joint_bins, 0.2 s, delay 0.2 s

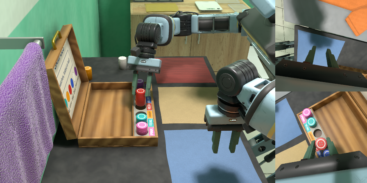R joints 117 17 -74 85 86 -73 -10, 589 36 97, 14 48 -86, 96 -27 1, 35. L joints 122 78 -70 129 -79 104 -37, 383 355 123, 0 0 -100, 100 1 0, 34. Torso joints 292. Base. Camera 623 975 680, -2 -85 -53, -100 2 0

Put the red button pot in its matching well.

129 129 123 129 130 132 128 67 128 128 128 128 128 128 128 78 128 128 128 128
